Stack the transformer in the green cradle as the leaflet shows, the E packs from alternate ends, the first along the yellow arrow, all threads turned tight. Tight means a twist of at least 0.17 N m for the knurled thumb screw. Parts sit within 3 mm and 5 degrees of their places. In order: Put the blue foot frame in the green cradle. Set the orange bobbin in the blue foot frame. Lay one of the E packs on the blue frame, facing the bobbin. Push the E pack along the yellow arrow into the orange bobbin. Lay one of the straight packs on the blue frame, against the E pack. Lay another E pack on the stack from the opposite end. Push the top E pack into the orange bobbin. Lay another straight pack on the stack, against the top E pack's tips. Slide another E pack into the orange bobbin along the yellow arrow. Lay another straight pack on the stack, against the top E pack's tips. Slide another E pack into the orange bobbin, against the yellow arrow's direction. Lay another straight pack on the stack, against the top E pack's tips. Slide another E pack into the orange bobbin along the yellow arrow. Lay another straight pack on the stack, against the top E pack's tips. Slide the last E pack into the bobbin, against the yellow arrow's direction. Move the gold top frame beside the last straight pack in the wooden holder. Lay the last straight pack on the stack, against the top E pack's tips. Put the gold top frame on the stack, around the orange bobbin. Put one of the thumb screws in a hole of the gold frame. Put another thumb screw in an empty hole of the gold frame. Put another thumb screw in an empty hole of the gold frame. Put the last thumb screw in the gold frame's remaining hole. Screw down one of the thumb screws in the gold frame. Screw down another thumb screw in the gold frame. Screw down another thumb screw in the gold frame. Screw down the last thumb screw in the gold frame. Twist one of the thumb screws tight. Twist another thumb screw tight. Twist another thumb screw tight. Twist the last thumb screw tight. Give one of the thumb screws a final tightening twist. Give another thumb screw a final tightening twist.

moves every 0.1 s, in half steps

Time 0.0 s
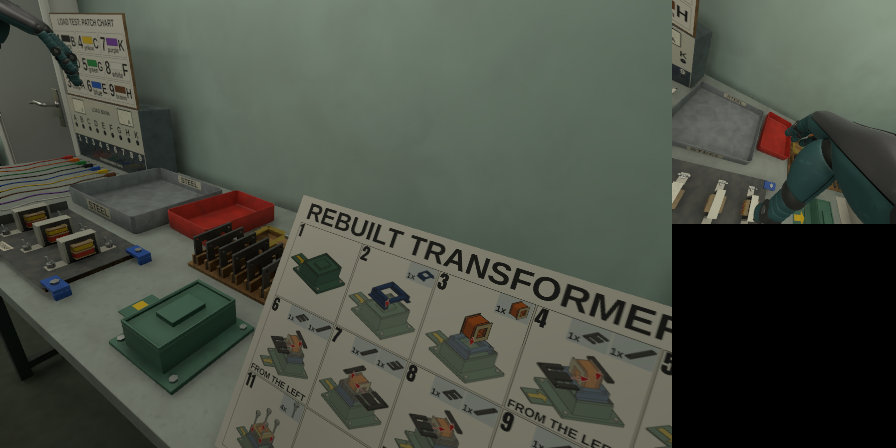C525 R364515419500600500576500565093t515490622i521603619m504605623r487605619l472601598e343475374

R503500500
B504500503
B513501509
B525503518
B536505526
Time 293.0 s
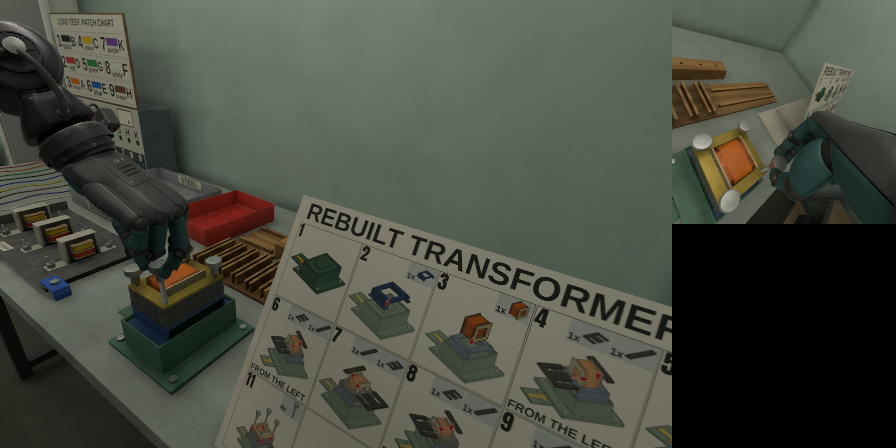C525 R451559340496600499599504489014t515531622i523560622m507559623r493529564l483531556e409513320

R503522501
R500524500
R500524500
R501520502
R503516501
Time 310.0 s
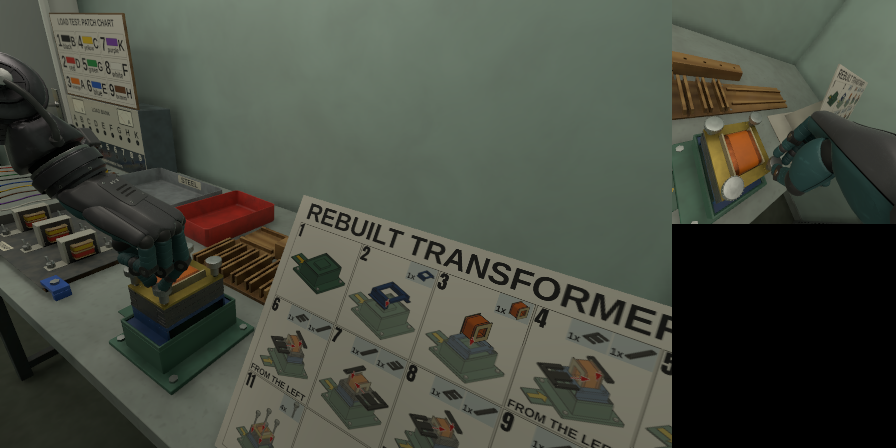C525 R450564340500600501600500493006t515537622i524559622m506557622r492531578l482532570e407514315

R502510503498616501500
R503510505499618503500
R503510505499618503500m499504502
R502508503498614501500
R502502503498576501500
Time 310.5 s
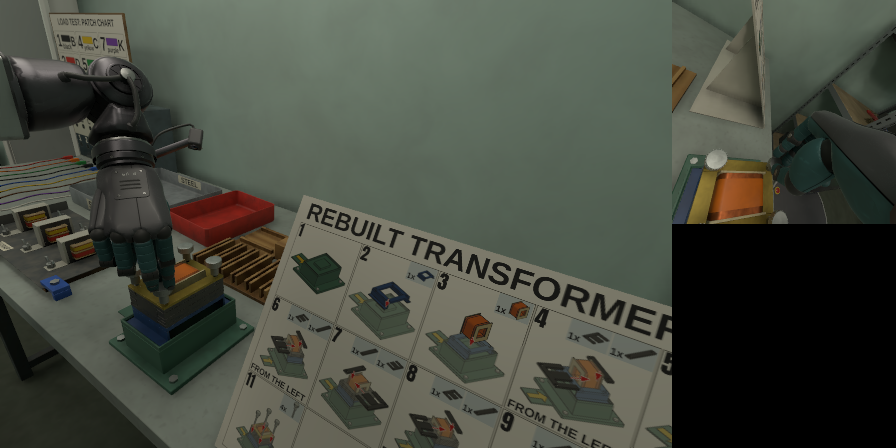C525 R450564340500600500543500410005t515537622i524559622m506556622r492531578l482532570e419514341

R502496503m500505503
R500496500501468502500m500505502
R500498500501416502500m501502501
R499498498500390500500m501499499
R499500498501384497500m501497498
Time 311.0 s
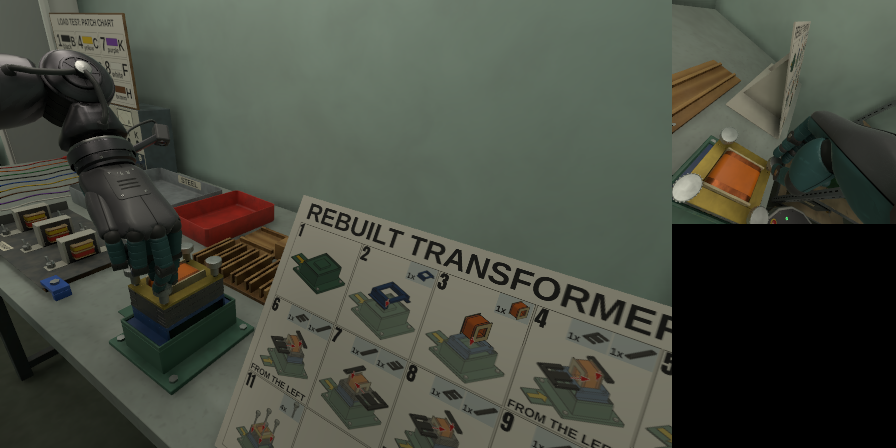C525 R450563340498600500586501449007t515537622i524559622m506560624r492531578l482532570e412513333

R501500497502384499500
R502500499502384499500
R502500499503386498500
R501498497503390498500
R503498498502392499500
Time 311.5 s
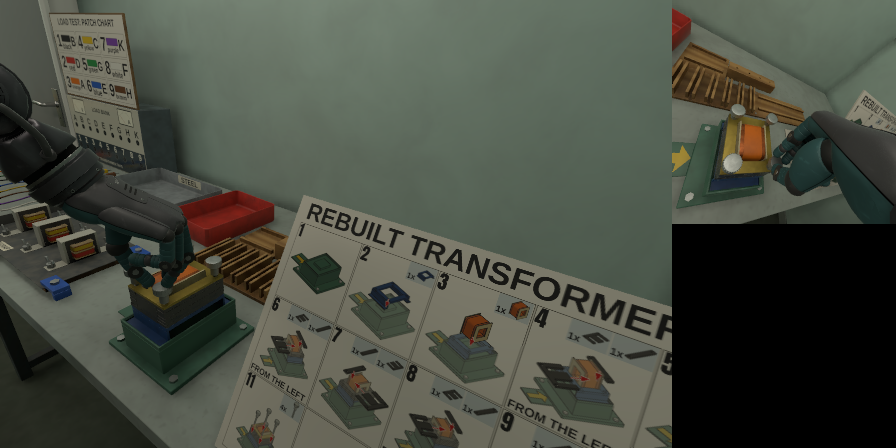C525 R449564340499600499586501552006t515537622i524559622m507558623r492531578l482532570e410513306

R504498500503392501500
R504500500503388501500
R506500499503386501500
R506498501503384501500
R504498502503384501500
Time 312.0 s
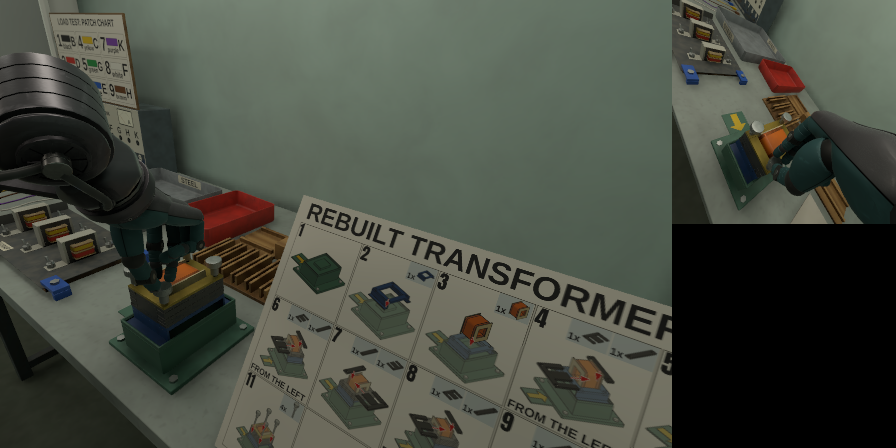C525 R450563339501600499494501600006t515537622i524559622m507558623r492531578l482532570e431513297

R504498502504416502500
R506498501502462503500
R503500501
hold
hold
R501504502
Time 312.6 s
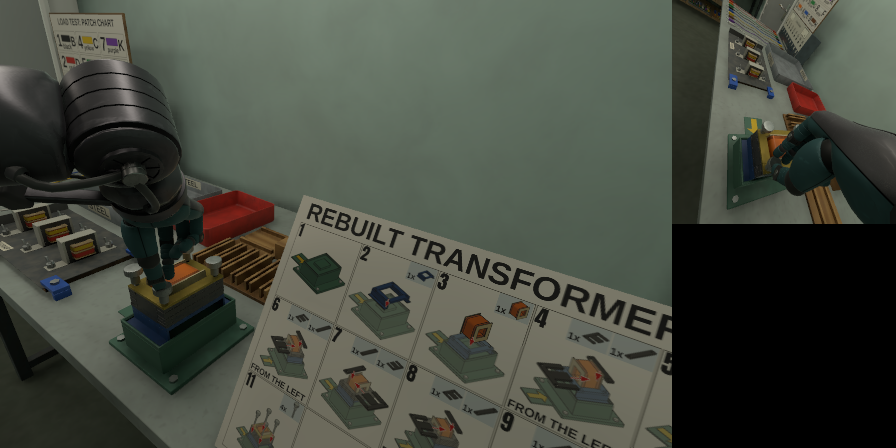C525 R450563340500600501467499595006t515537622i524559622m507558623r492531578l482532570e442513299

R501510502
R501512502500530500500
R500508500498578501500
R499508498498608501500
R499508498497616499500m499501502
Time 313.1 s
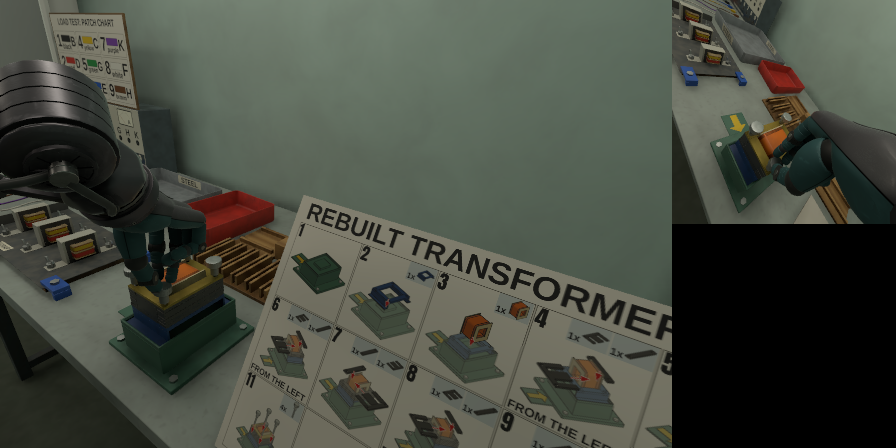C525 R450564340500600500517500599006t515537622i524559622m507558622r492531578l482532570e430514296

R499508498499614498500
R498510501500608500500
R499510503500606500500
R499510503498608501500
R499510503498610501500m500502502
